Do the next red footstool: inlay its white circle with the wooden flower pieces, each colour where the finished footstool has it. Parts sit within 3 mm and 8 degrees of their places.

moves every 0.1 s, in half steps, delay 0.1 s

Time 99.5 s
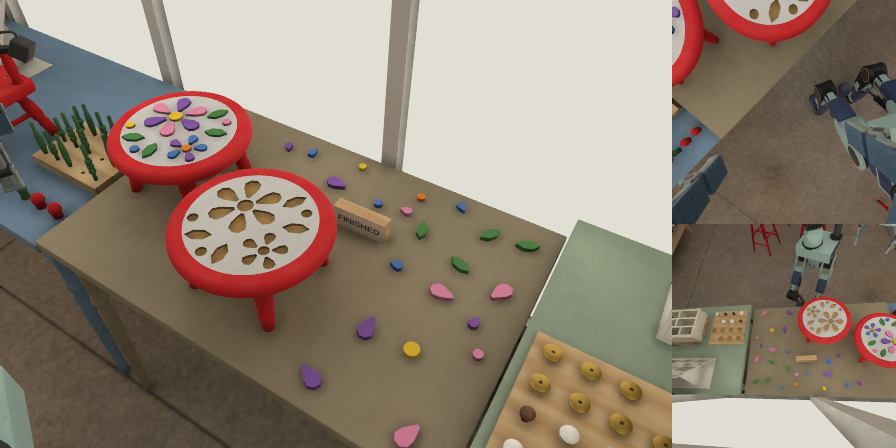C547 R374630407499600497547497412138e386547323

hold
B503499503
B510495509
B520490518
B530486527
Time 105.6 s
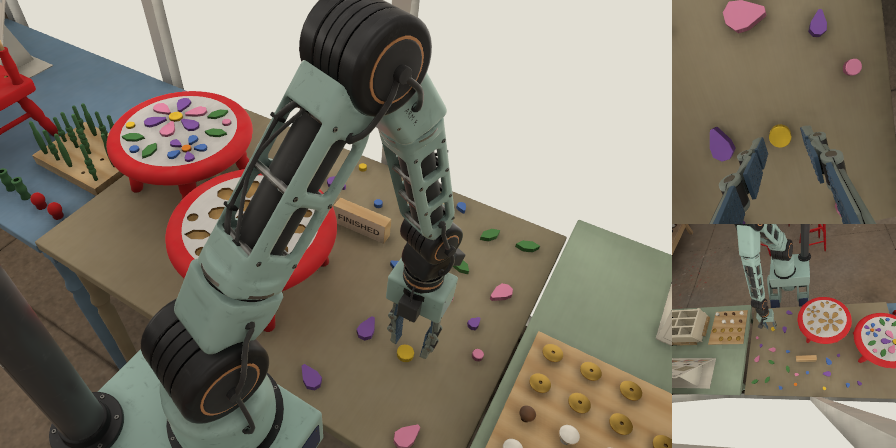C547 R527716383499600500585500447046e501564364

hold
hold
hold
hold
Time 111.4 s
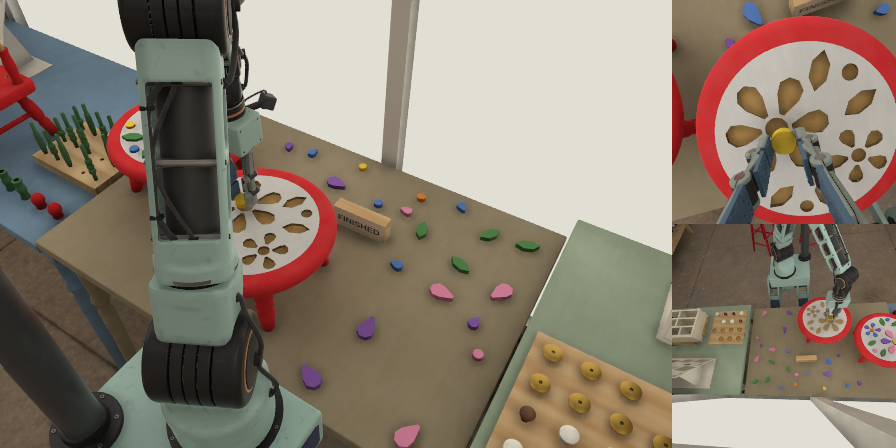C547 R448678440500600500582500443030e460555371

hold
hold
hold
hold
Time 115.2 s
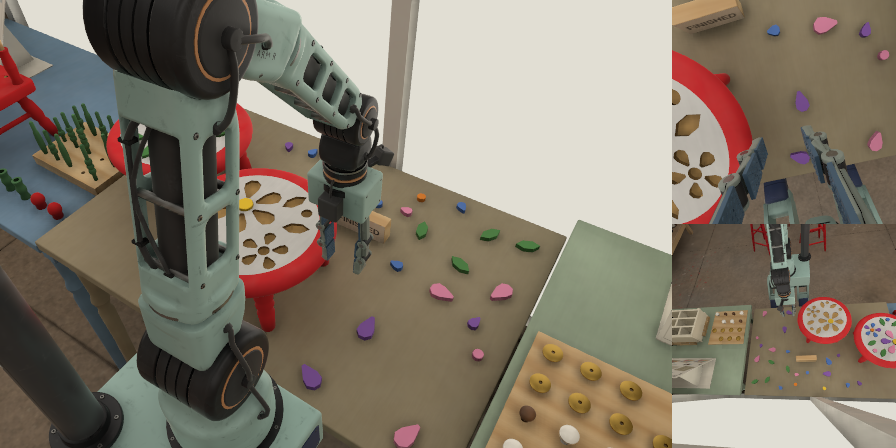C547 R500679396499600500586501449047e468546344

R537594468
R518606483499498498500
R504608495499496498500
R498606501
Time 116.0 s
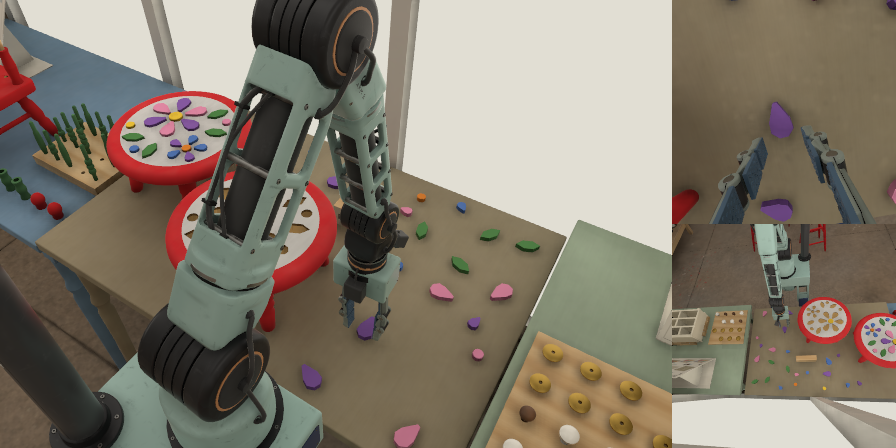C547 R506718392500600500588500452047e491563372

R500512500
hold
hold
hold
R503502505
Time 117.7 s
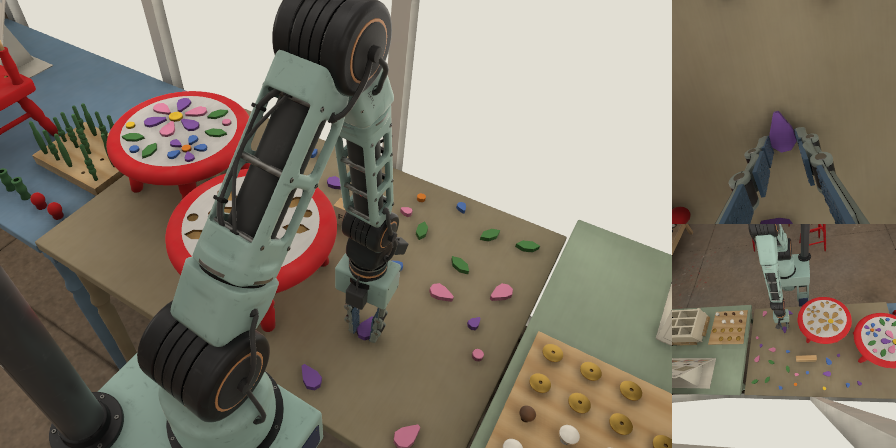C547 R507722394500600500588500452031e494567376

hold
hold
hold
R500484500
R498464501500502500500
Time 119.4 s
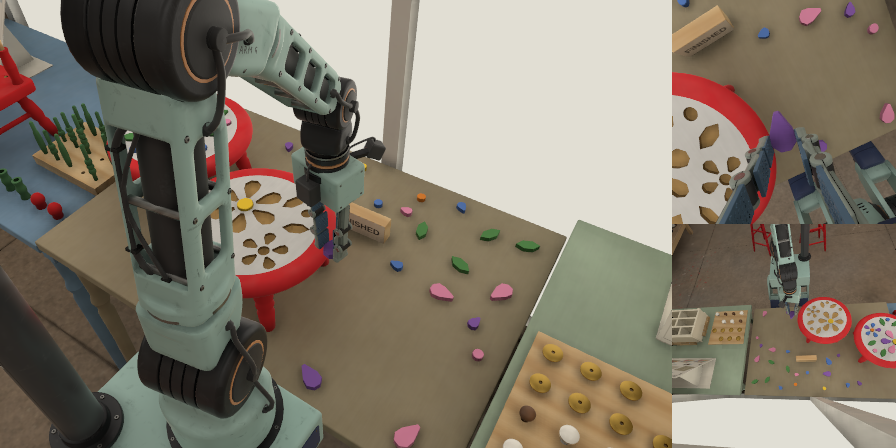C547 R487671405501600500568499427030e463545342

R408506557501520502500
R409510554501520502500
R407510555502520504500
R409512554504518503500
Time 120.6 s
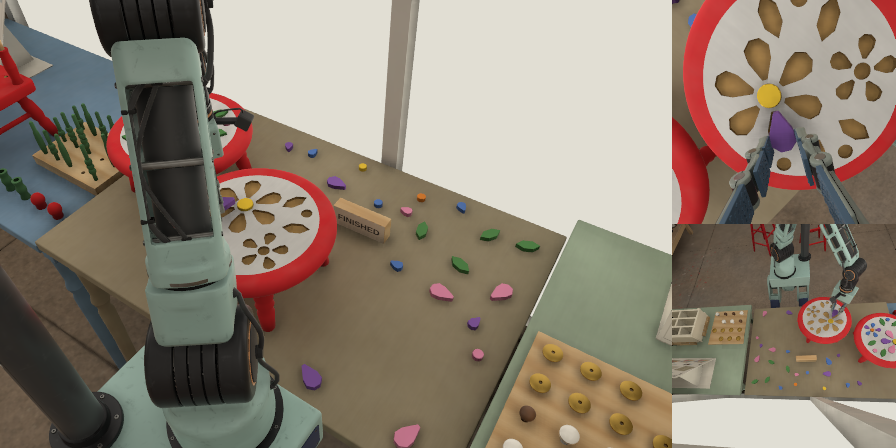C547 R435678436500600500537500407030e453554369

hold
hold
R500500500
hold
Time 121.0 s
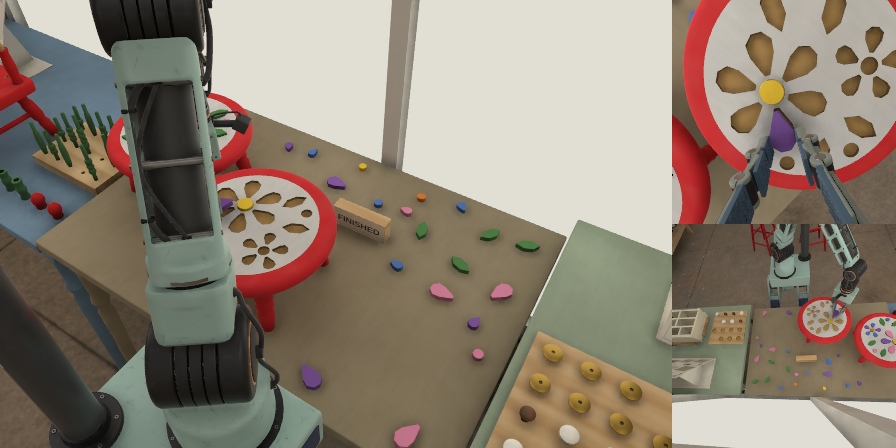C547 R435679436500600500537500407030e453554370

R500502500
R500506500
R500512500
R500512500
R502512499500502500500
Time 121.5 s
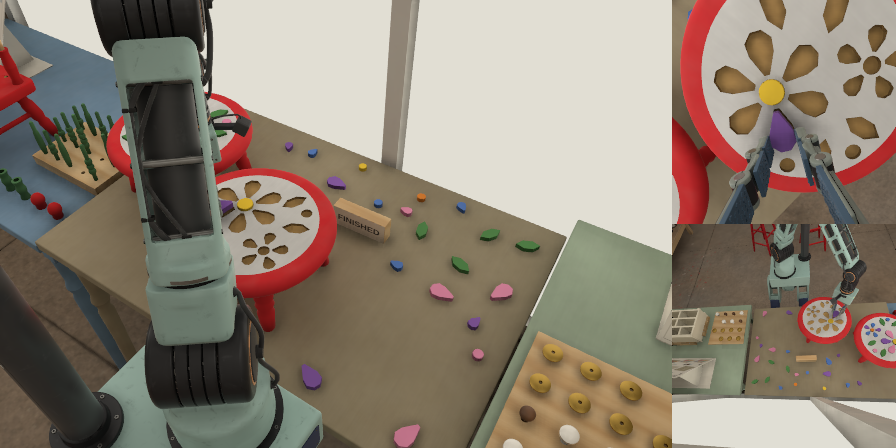C547 R434681436500600500537500407030e453555371

R502510499
R501510502
R501508502
R500508500
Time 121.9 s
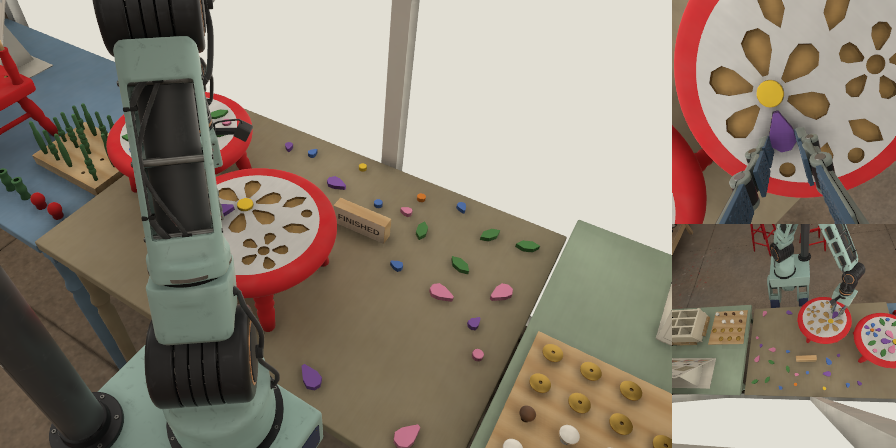C547 R435683436500600500536500407030e453556372

hold
hold
R500502500500500500510
R500502500500500500506
hold
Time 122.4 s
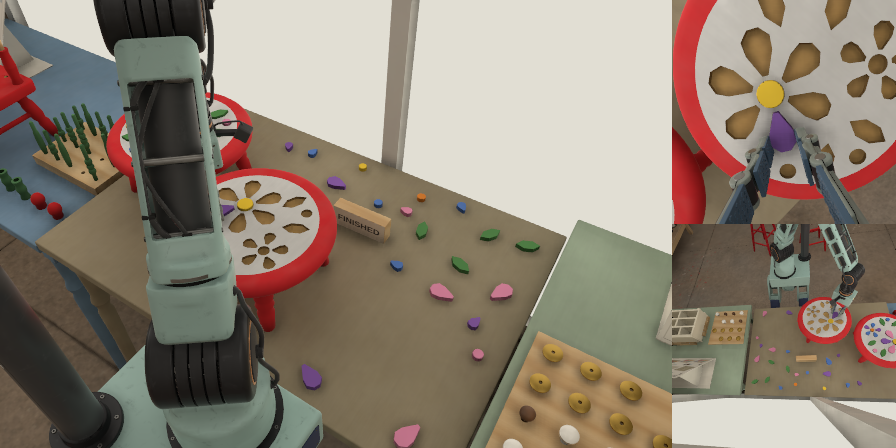C547 R435684436500600500537500407033e453556372

hold
hold
R508490498
R520476496498500501510
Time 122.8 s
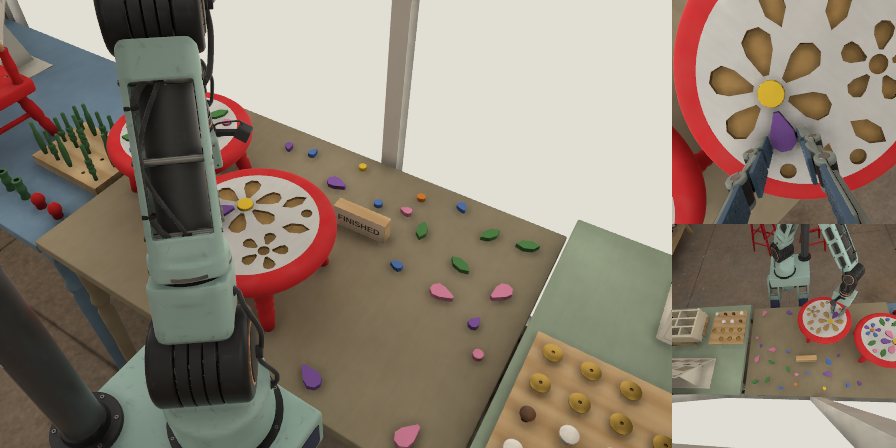C547 R435683436500600500537500407036e453556372

R549466494
R578468489500498500500
R600478487
R606490486
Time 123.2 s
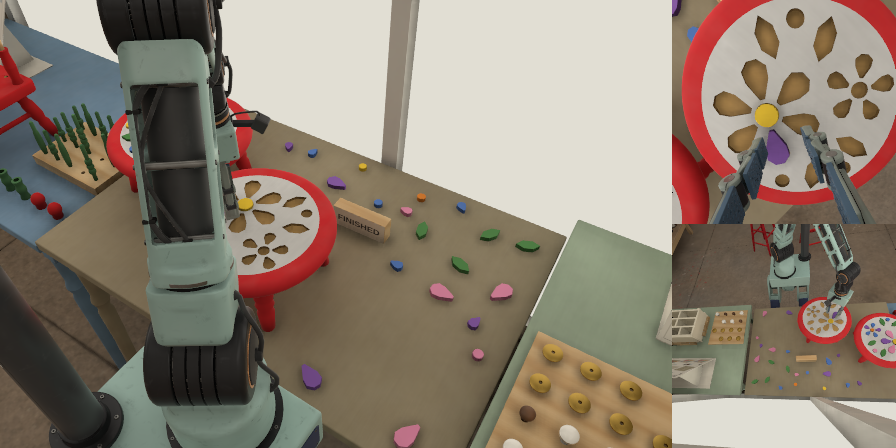C547 R448677434500600500537500407046e459552365

R609496487499498498500
R608496485
R608496485499498498500
R606498486500496500500
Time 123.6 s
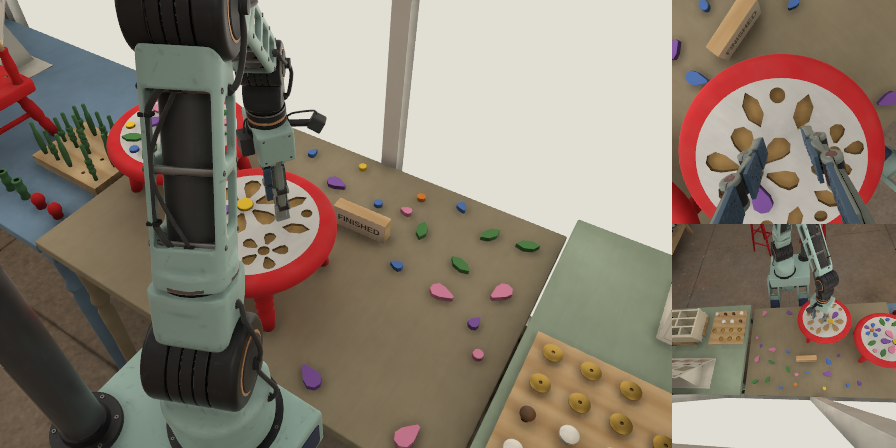C547 R472676431500600500538500408047e466551362

R607500488
R609500487499498498500
R608500485499498498500
R610502484499496498500
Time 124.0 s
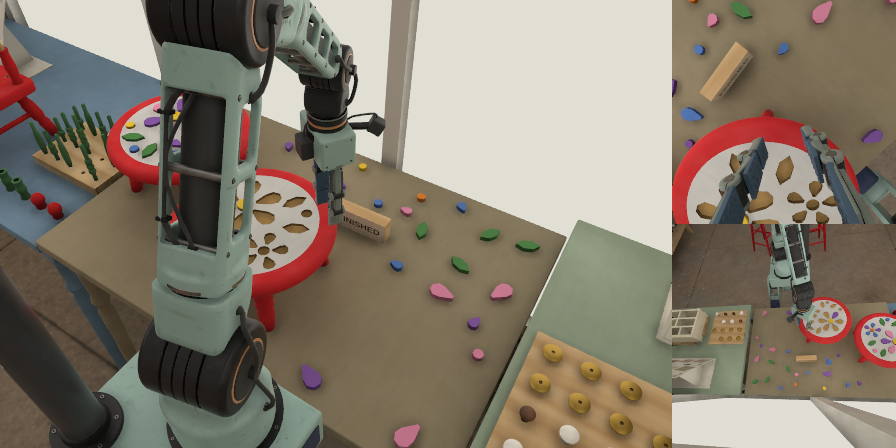C547 R496675428499600500541500409047e473552363

R608504485
R607506488
R609512487502498499500
R611516486502496499500
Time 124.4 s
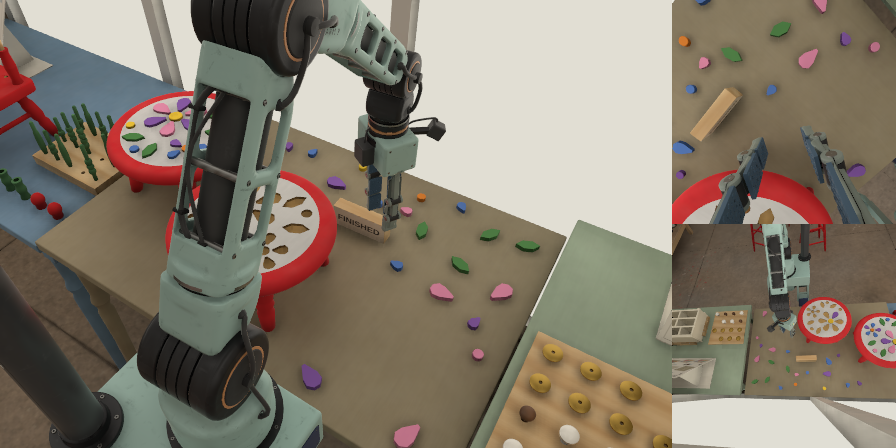C547 R517676425499600499542500409047e480555365

R608520485
R602526486499498498500
R602534486499496498500
R598544488
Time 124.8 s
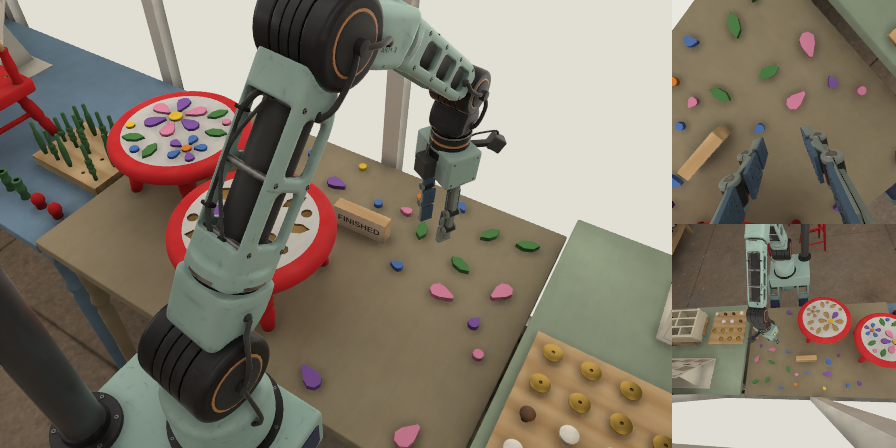C547 R543682422499600499545500411047e496564369

R594556488501498497500
R586566490501498497500
R575578491501498497500
R566586492502498499500
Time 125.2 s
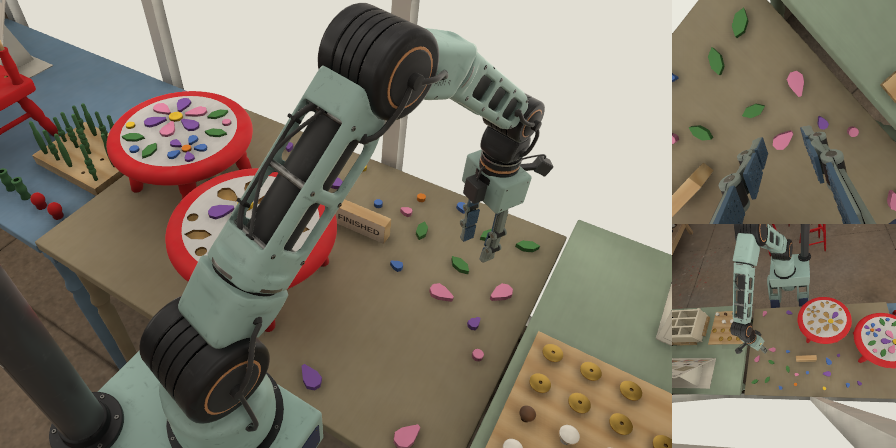C547 R563695419499600499546500411047e510577374

R558584494502498499500
R553580494501498497500
R541564496
R526546497
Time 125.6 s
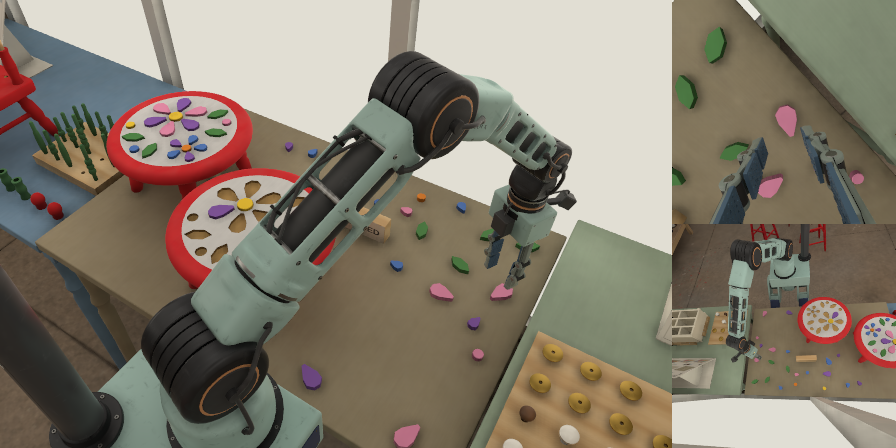C547 R576713417499600499548500412047e521591376

R513526500
R504514500
R500506500
R498502501
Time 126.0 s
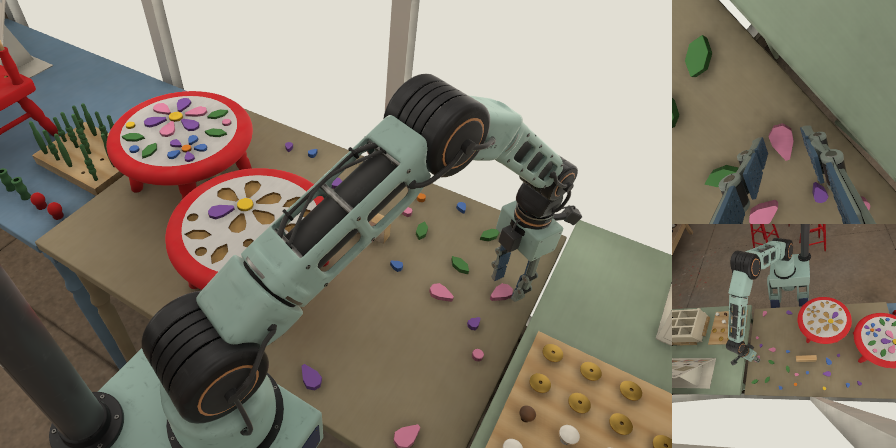C547 R579718417500600500548500412047e522594377

hold
hold
R502512504
R502524508
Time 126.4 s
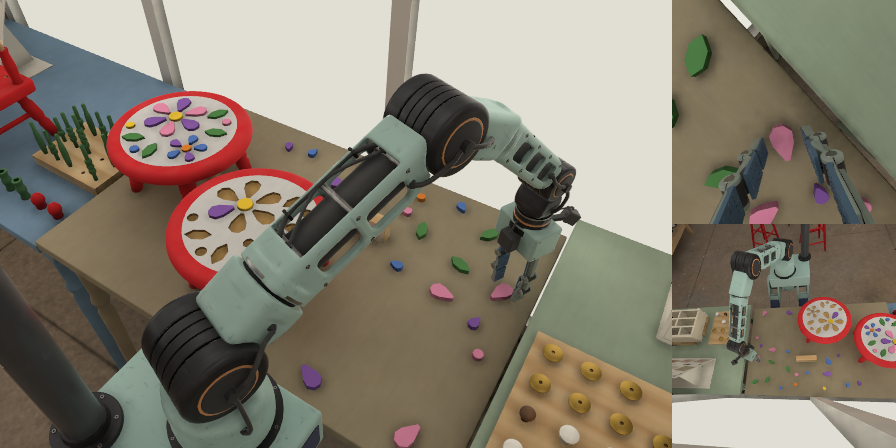C547 R578718417500600500548500412047e523595377

R501520506
R502508504
R500502500
hold
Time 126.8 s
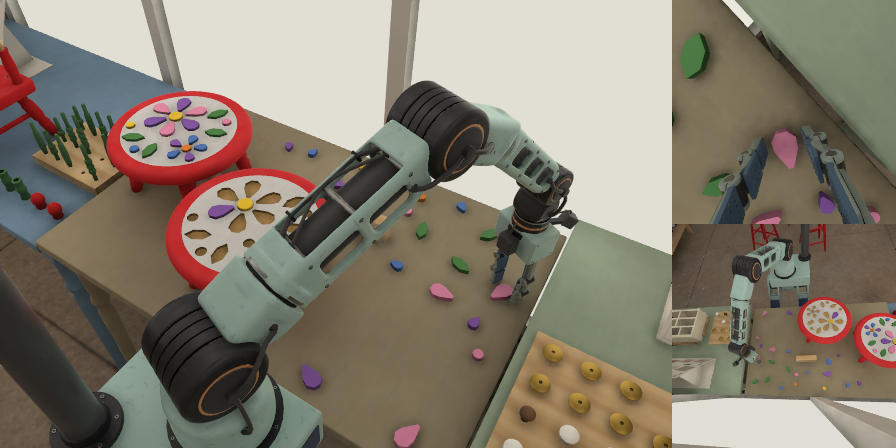C547 R579722418500600500548500412047e523597378

hold
R500500500500498500460
R500500500500498500460
R500500500500500500460
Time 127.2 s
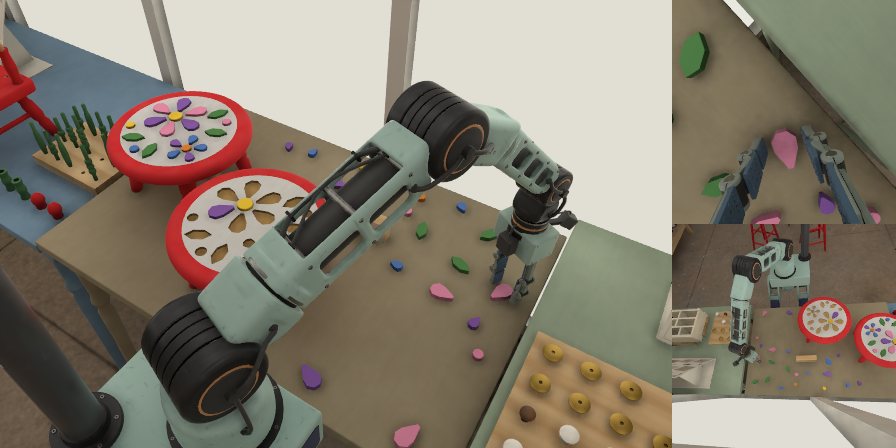C547 R579722418500600500548500412046e523597378

R500500500500500500462
hold
hold
hold
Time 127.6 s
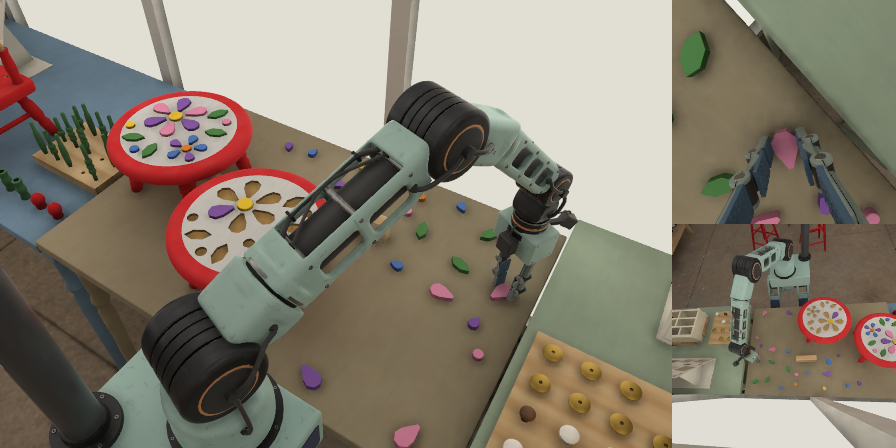C547 R579722418500600500549500413030e523597378

hold
R496482502
R490462503
R476436506500502500500
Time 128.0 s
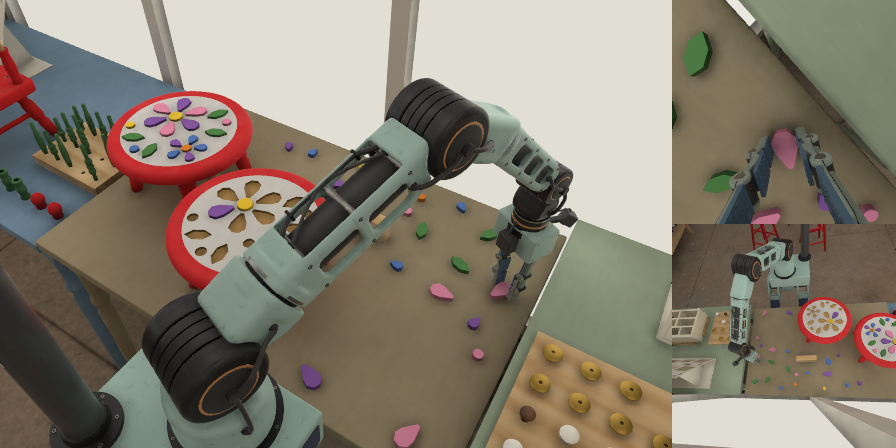C547 R578718419500600500549500413030e522594378

R461416508
R452404512
R448402512498502501500
R441408514499504503500
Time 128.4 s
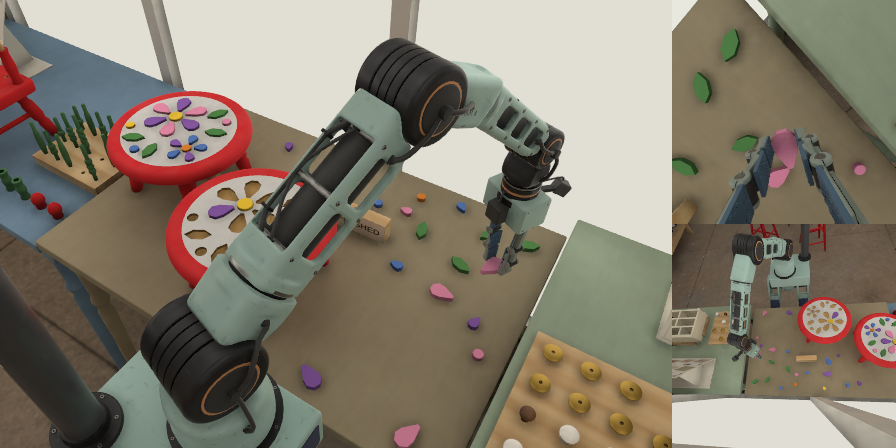C547 R568698421501600500547500412030e511579375

R433412516
R422424520499504503500
R412436523498504501500
R406452524498504501500
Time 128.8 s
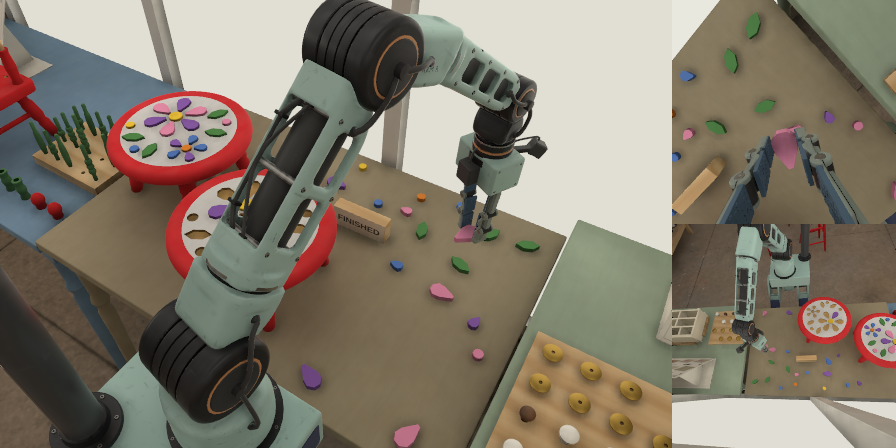C547 R551681425501600500545500411030e498566371

R400462525
R393474526501502502500
R393482526500504500500
R393488526498504501500
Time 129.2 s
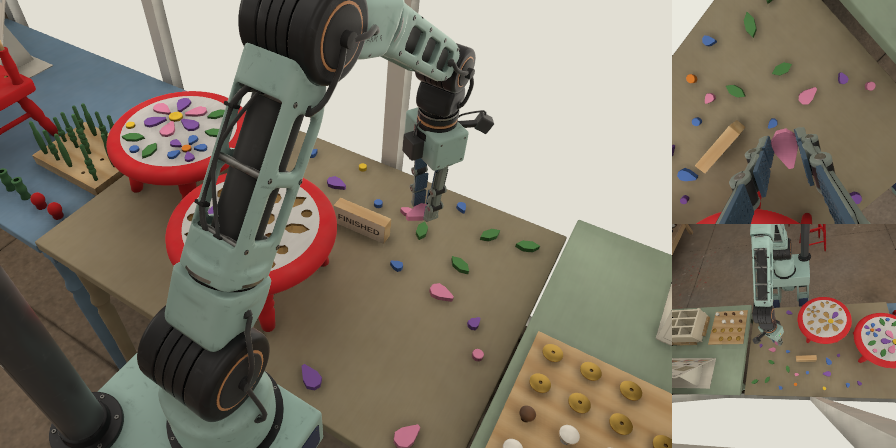C547 R531675430501600500543500410030e488560369

R392494527
R390498528499504503500
R392498527501504502500
R390500528
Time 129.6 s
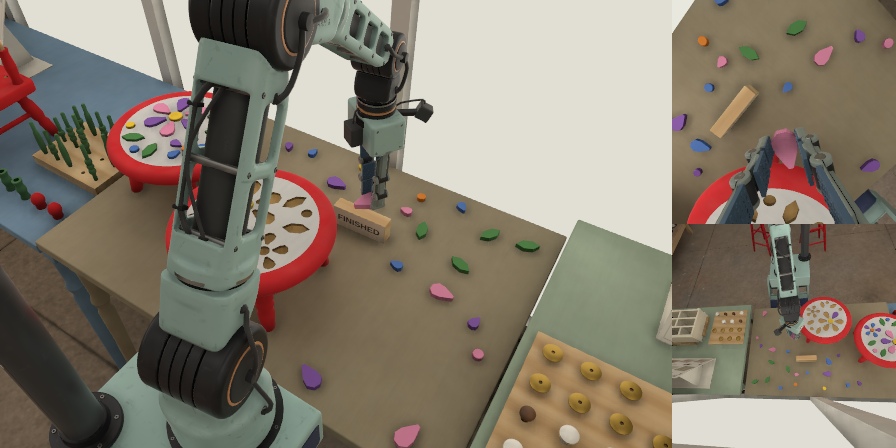C547 R504674437500600500540500408030e475556369

R392502527501502502500
R393502529500504500500
R393502526500504500500
R393506526
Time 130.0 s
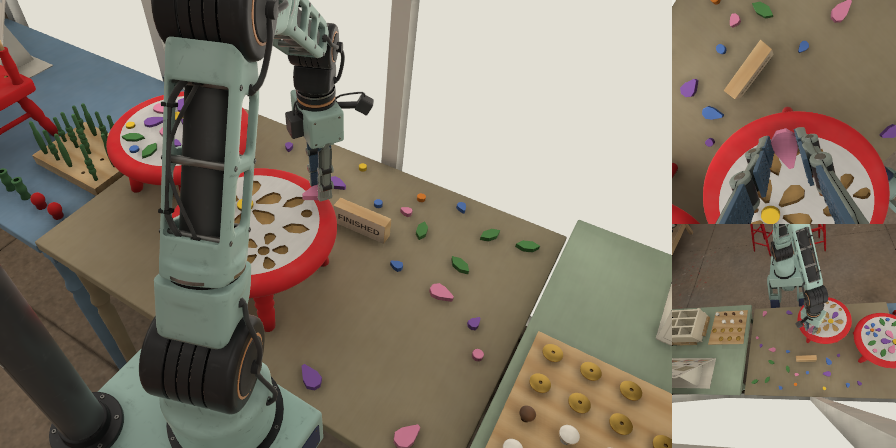C547 R480674442501600500538499407030e467555371

R404510525501502502500
R426516519
R452520512
R476518506
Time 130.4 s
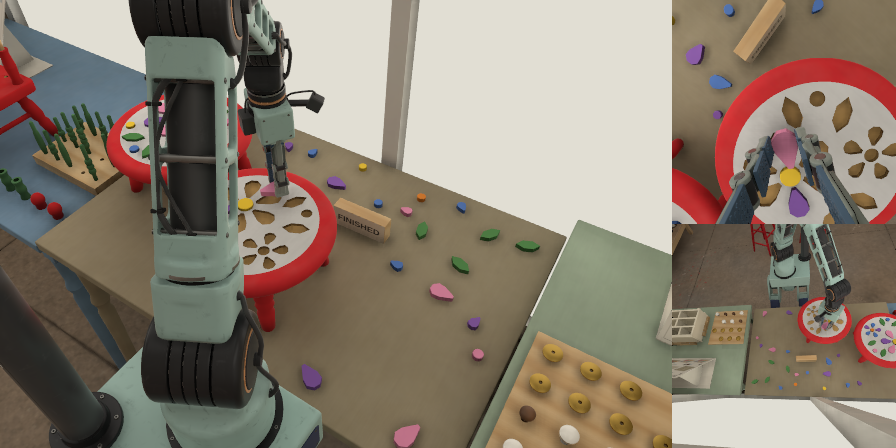C547 R463677447501600500537500407030e461557375

R492514502
hold
hold
hold
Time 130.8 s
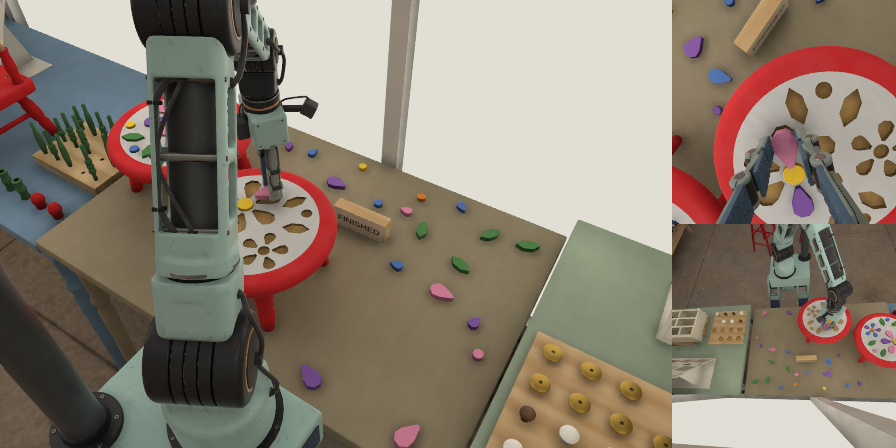C547 R462679447500600500537500407030e461558376

R500506500
R503510501
R503512501
R500512500
R500510500
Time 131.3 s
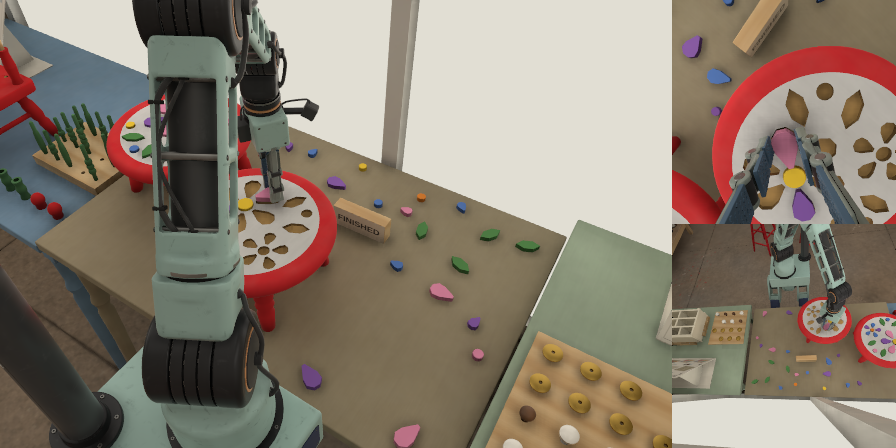C547 R463681447500600500537500407030e461559377

R500510500
R500510500
R500510500
hold
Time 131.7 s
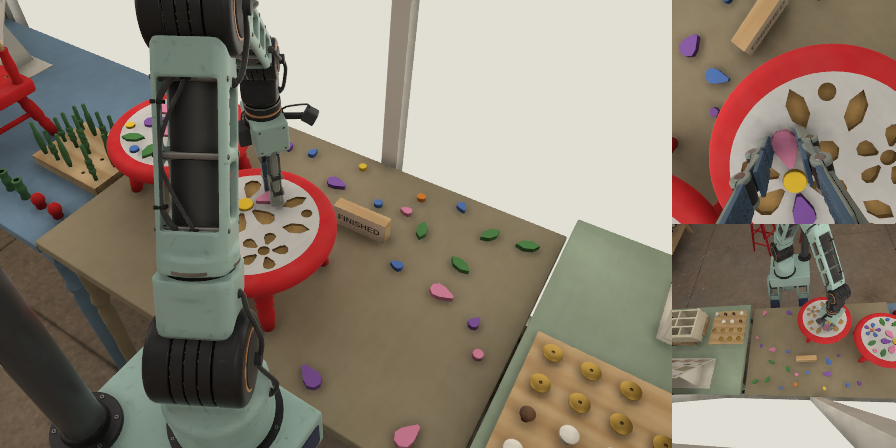C547 R462684447500600500537500407030e461559378

hold
R500502500500500500510
R500502500500500500506
hold
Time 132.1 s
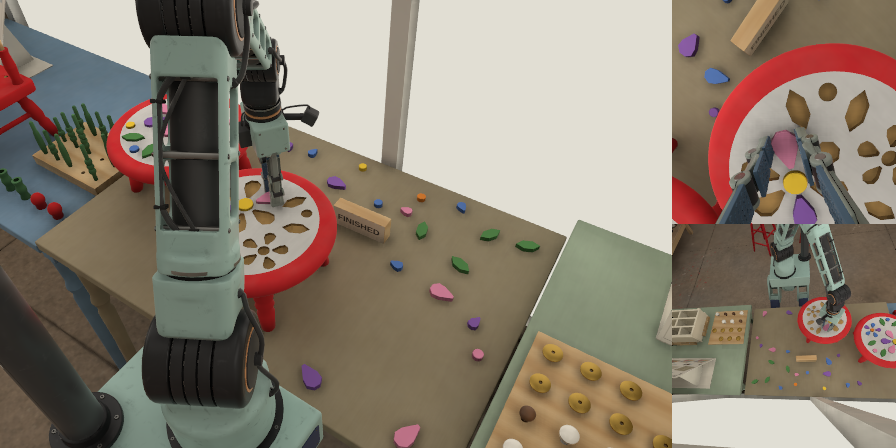C547 R462684447500600500537500407033e461559378

hold
R502494499500502500500
R508480498
R527468490500504500510
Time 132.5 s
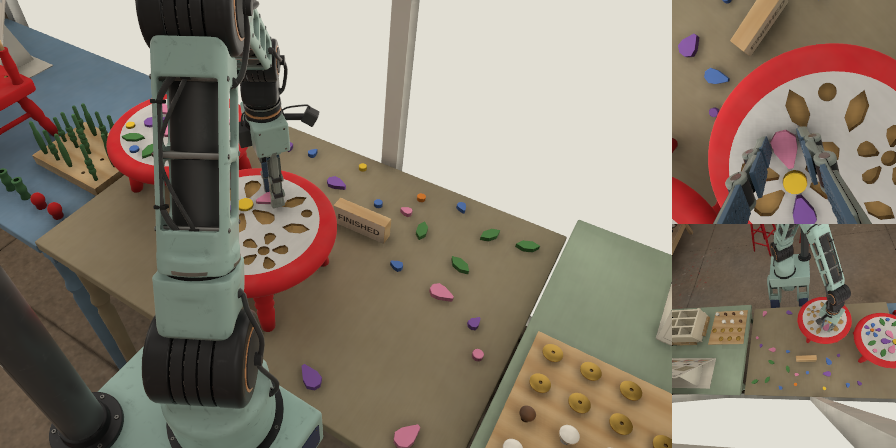C547 R463683447500600500536500407037e461559377

R551466481500508500500
R574474473500516500500
R594484467500522500500
R599492465498526501500
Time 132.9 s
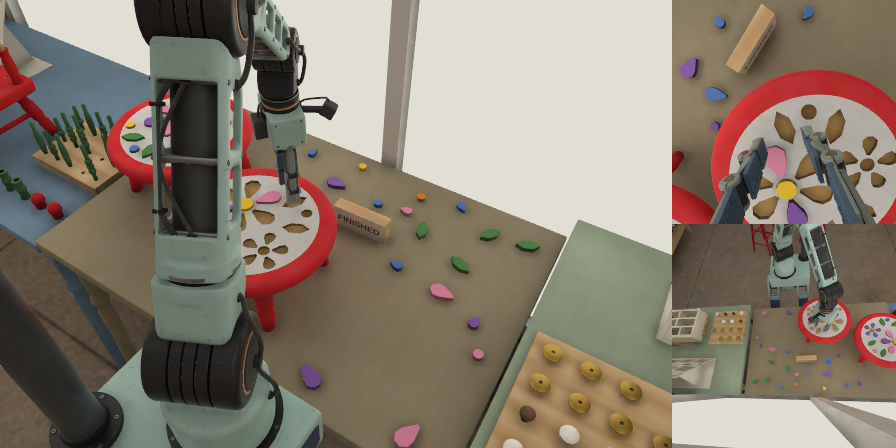C547 R476676442500600500528500404047e466555370

R601496464500530500500
R601500464499530498500
R604500464499530498500
R600506466500530500500
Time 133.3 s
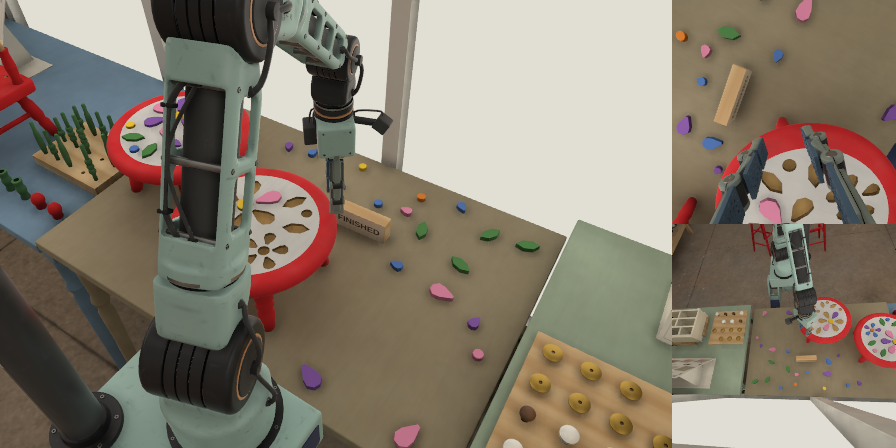C547 R498675434500600500506500400047e472555368

R601516464500532500500e539508501
R599528465499532498500e543514508
R594538467499530498500
R584554470499530498500
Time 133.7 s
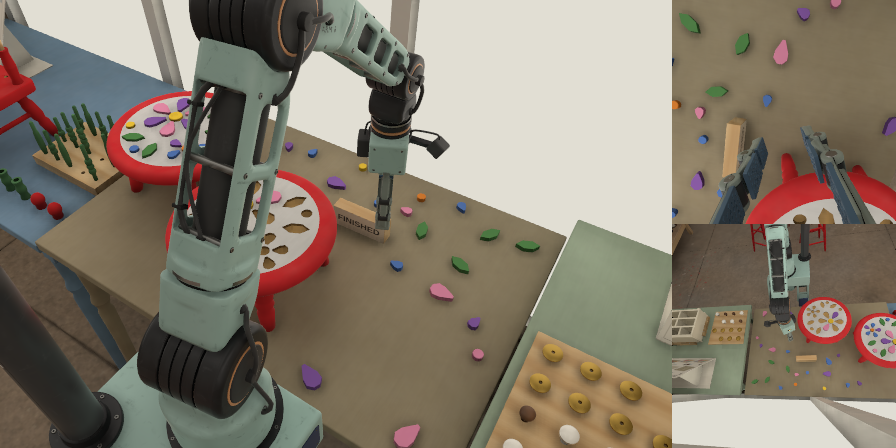C547 R520680426500600500482500402047e481558370

R573568474499532498500
R561582478500532500500
R550590482502530499500
R542594484501528497500
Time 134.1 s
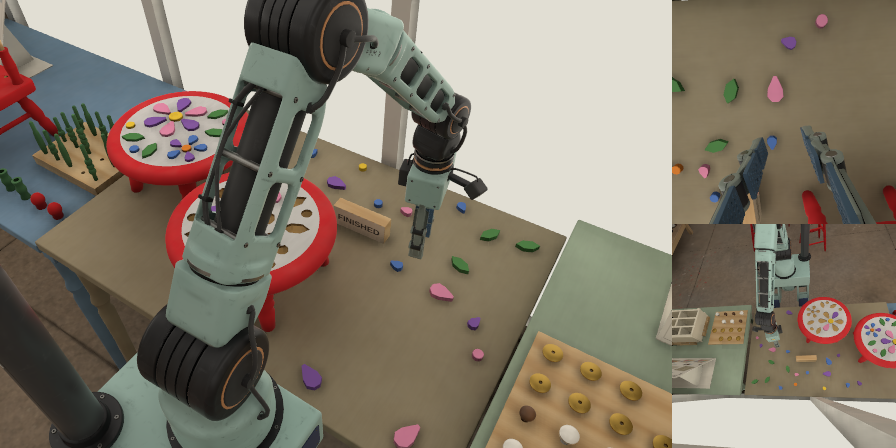C547 R534693422499600499461499408047e489564376

R535590488501524497500
R528578489501520497500
R520558491502514499500
R510536497502508499500
